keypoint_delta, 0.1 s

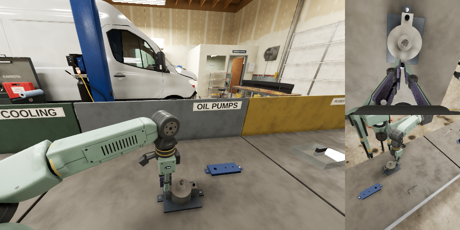R -24 391 308, 0 100 0, 22 0 -98, 8. Base. Camera 465, 0 35 94, 100 0 0

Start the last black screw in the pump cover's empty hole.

R500501501506500493494500507 B500500500
